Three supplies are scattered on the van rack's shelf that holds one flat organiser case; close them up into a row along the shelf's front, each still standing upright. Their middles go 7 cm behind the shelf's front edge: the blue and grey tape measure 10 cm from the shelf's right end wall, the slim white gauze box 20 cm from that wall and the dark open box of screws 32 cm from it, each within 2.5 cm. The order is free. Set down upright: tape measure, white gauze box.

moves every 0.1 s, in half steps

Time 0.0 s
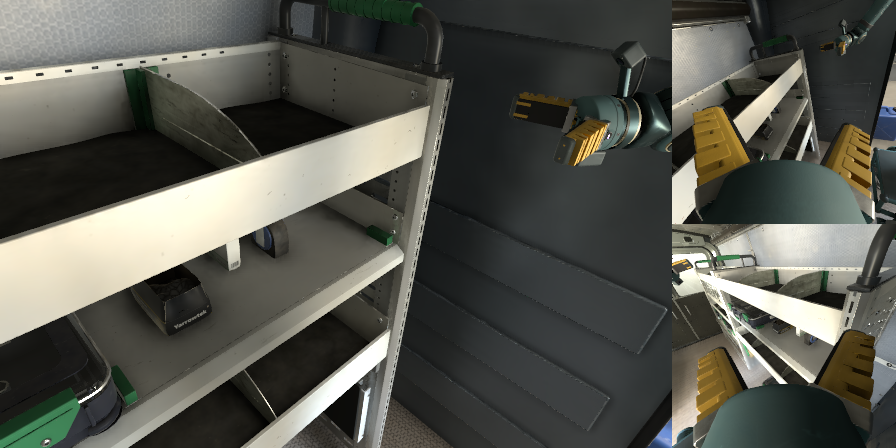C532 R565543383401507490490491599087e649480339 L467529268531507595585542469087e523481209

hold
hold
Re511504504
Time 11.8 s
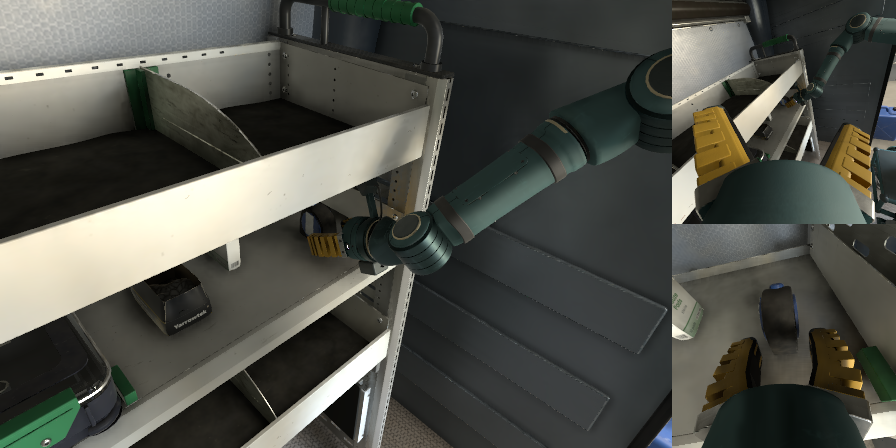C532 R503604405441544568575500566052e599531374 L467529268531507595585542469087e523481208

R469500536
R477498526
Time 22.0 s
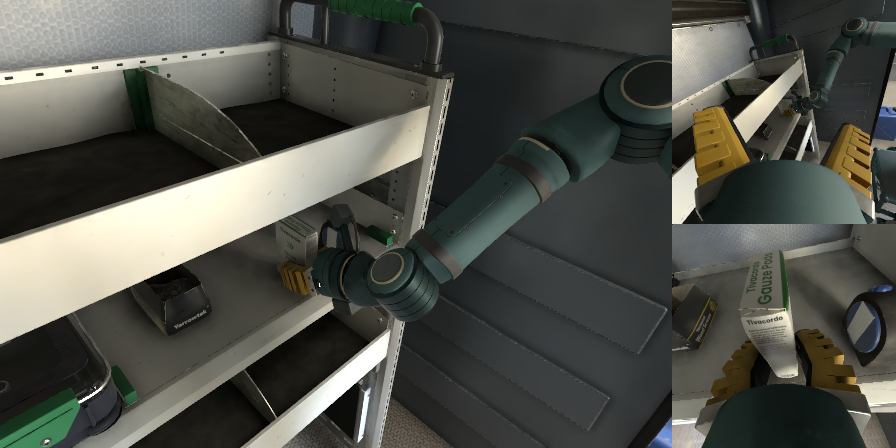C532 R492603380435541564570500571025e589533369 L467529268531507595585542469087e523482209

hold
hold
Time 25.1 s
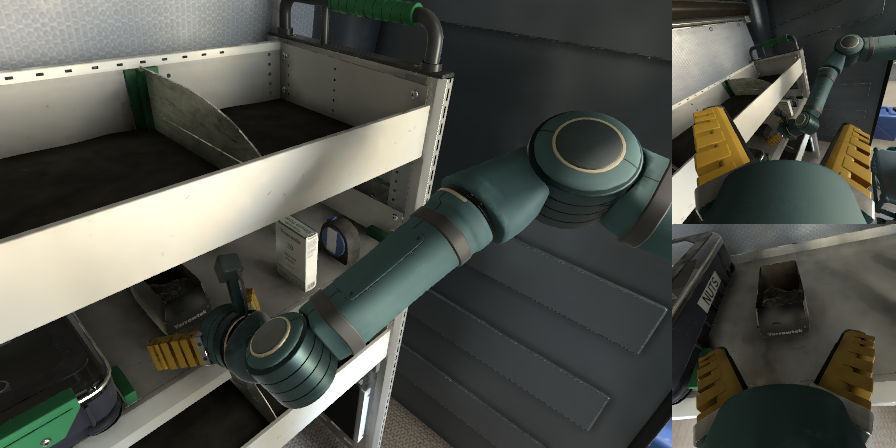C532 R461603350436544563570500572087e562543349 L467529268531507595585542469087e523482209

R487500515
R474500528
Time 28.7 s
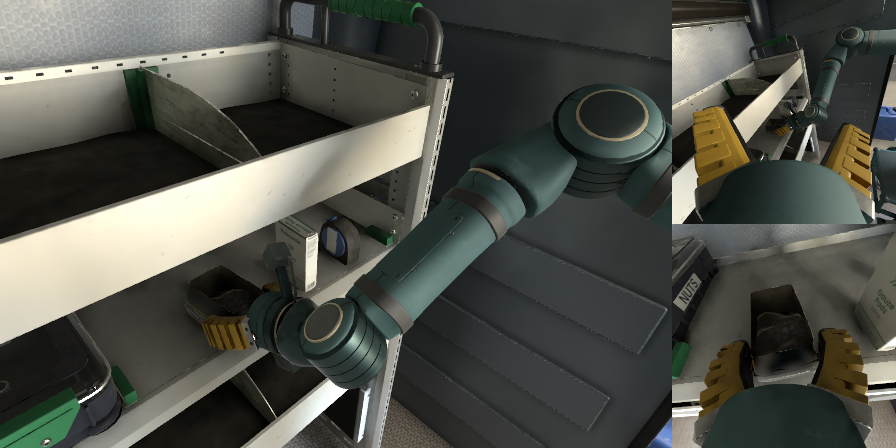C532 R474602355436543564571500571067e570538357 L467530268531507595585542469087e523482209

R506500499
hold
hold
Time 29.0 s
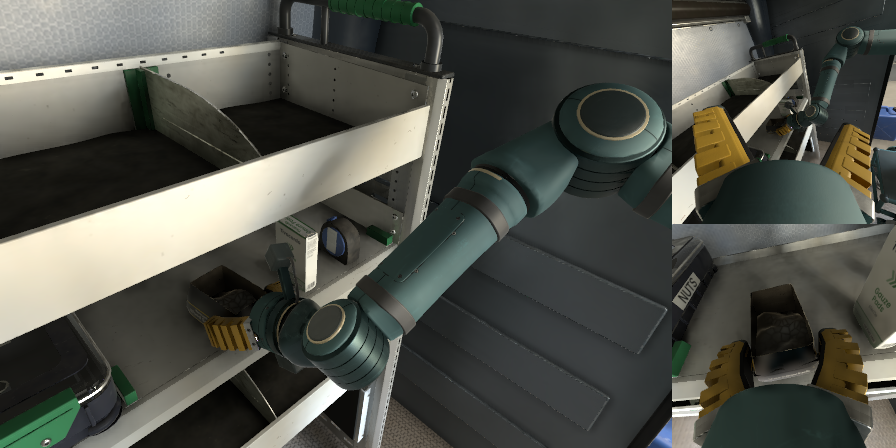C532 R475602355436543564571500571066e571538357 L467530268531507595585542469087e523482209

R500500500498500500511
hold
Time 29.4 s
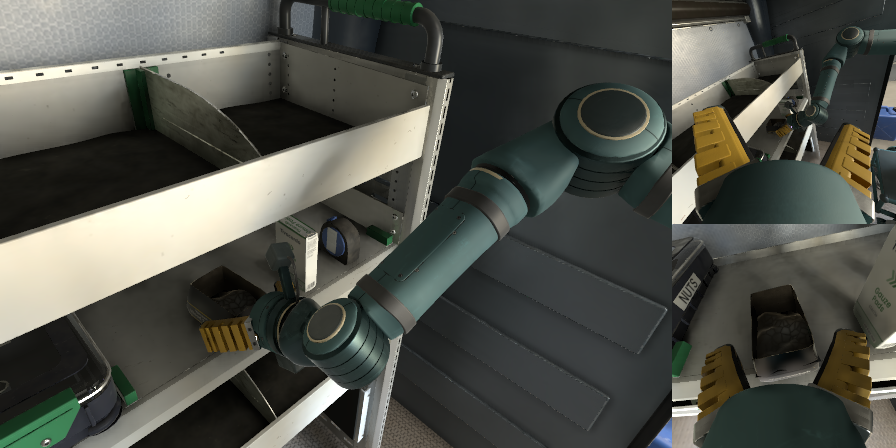C532 R475602355436544563571500571082e571538357 L467529268531507595585542469087e523482209

R508500492
R523500476
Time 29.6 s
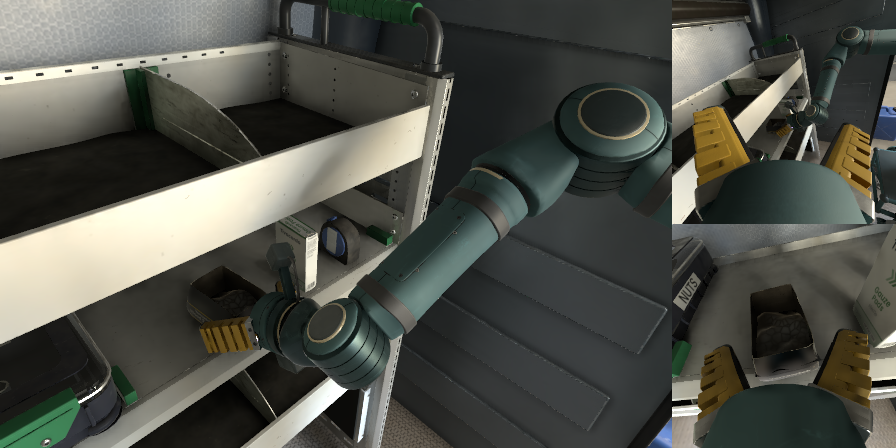C532 R475602355436544563571500571082e571538357 L467530268531507595585542469087e523482209

R544496457497500495500
R560488439489500488500
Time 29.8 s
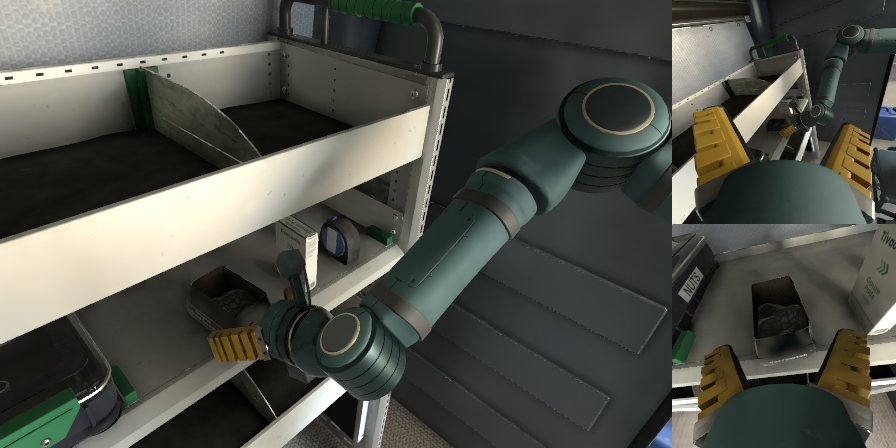C532 R480602350437545563571500571082e572536358 L467530268531507595585542469087e523482209

R562482439484500485500
R554478447486500485500
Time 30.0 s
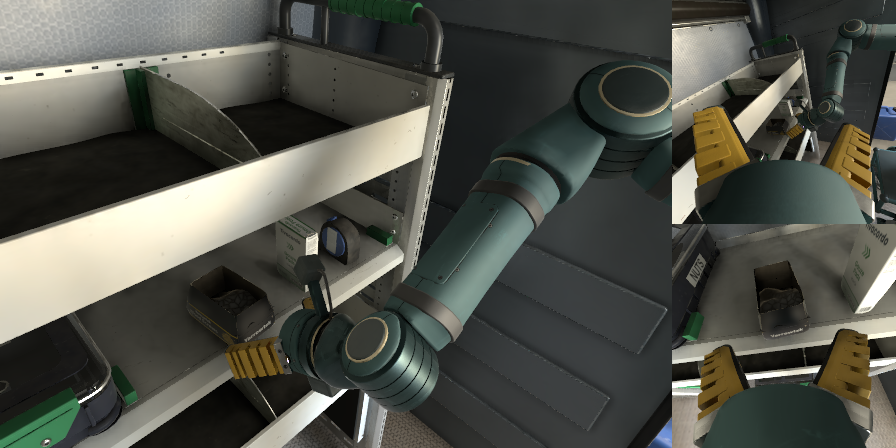C532 R485600345438550561570500571082e574532358 L467529268531507595585542469087e523482209

R536482467492502490500
R515492484
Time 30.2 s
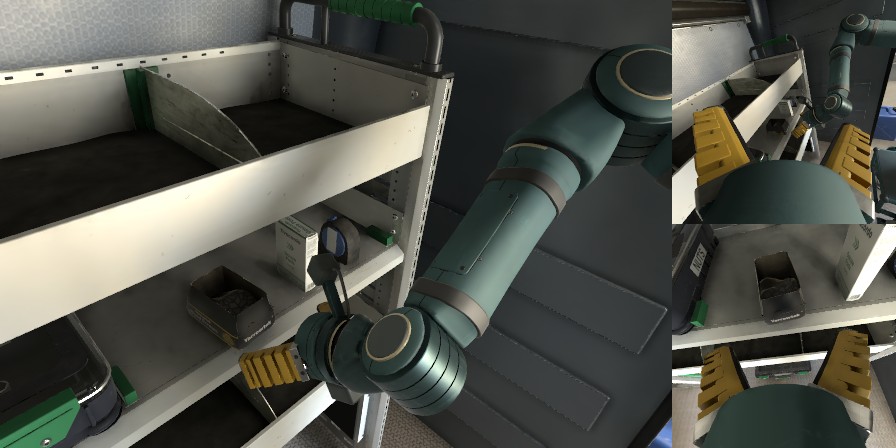C532 R491598339441556558571500571082e575528358 L467529268531507595585542469087e523482209

R503500497498500498500
R498500500
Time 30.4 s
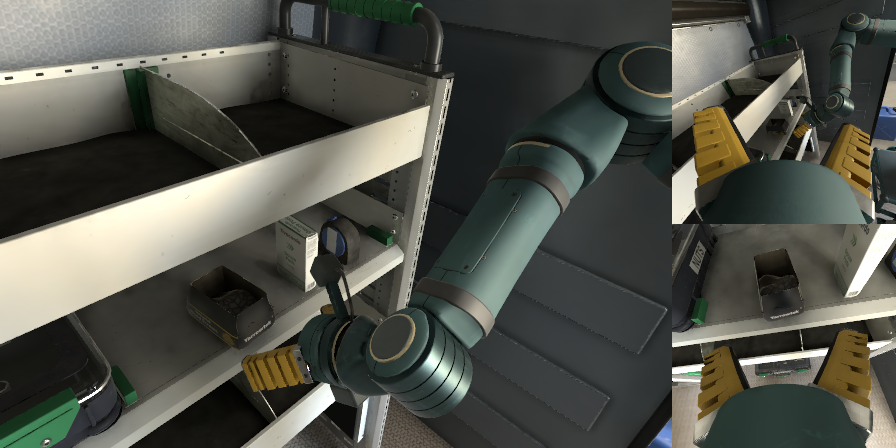C532 R491598339442557558571500571082e576528358 L467530268531507595585542469087e523482209

hold
hold
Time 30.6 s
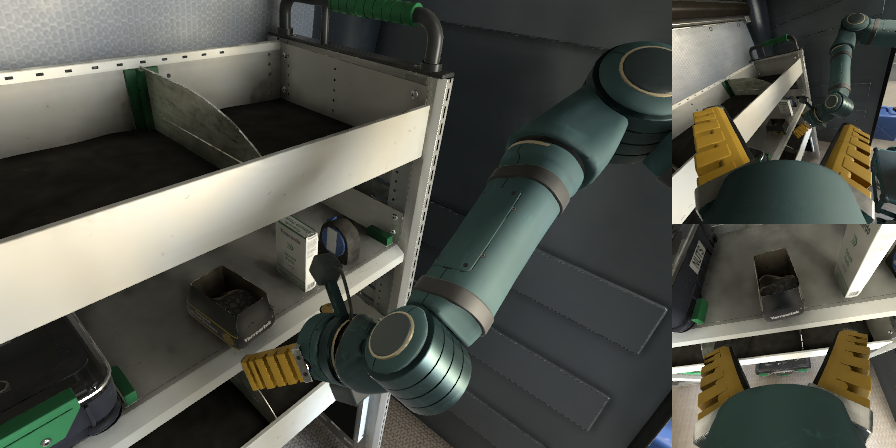C532 R491597339442557558571500571082e576528358 L467529268531507595585542469087e523482209

hold
hold
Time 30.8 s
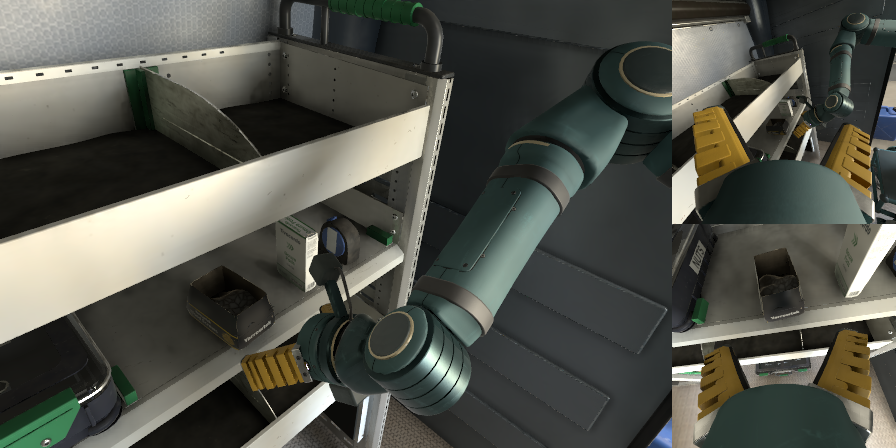C532 R491598339442557558571500571082e576528358 L467529268531507595585542469087e523482209

hold
hold
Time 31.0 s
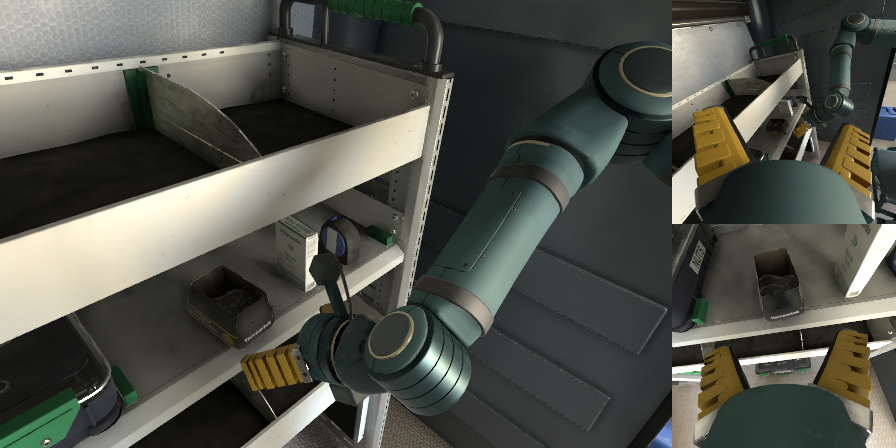C532 R491598339442557558571500571082e576528358 L467529268531507595585542469087e523482209

hold
hold
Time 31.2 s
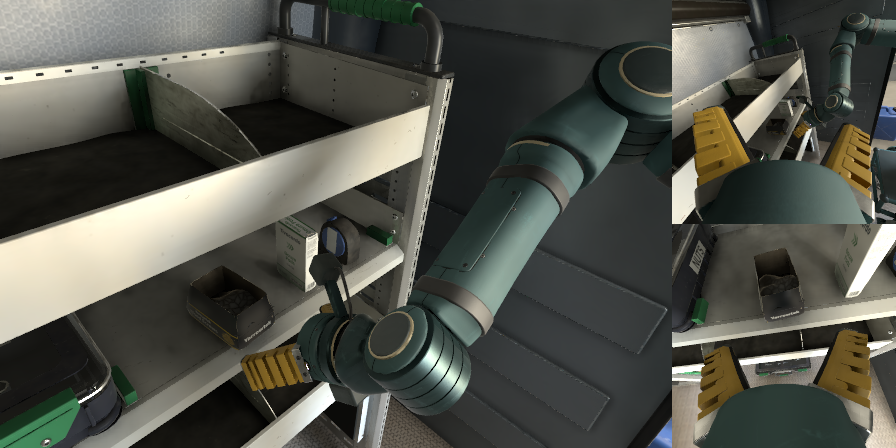C532 R491598339442557558571500571082e576528358 L467529268531507595585542469087e523482209

done
